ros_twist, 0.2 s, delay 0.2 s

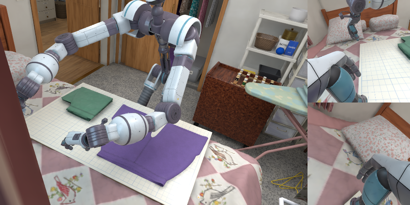R 931 -286 107, -7 -6 -100, 68 -73 -1, 56, tips 21 20 153, 30 96 154, 6 96 155. L 807 102 106, -28 -21 -94, -48 88 -5, 56, tips 22 -20 153, 30 -96 155, 6 -96 154. Base. Camera 1302 776 978, -71 -42 -57, -58 80 14

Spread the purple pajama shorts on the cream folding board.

right_twist: {linear: {x: 0.000, y: 0.000, z: 0.000}, angular: {x: 0.00, y: 0.00, z: 0.00}}
right_gripper: {position: 0.056}
right_thumb: {thumb_x: 0.000, thumb_y: 0.000, thumb_z: 0.000}
right_index: {index_x: 0.000, index_y: 0.000, index_z: 0.000}
right_middle: {middle_x: 0.000, middle_y: 0.000, middle_z: 0.000}
left_twist: {linear: {x: 0.000, y: 0.000, z: 0.000}, angular: {x: 0.00, y: 0.00, z: 0.00}}
left_gripper: {position: 0.057}
left_thumb: {thumb_x: 0.000, thumb_y: 0.000, thumb_z: 0.000}
left_index: {index_x: 0.000, index_y: 0.000, index_z: 0.000}
left_middle: {middle_x: 0.000, middle_y: 0.000, middle_z: 0.000}
cmd_vel: {linear: {x: -0.053, y: -0.052}, angular: {z: 0.39}}
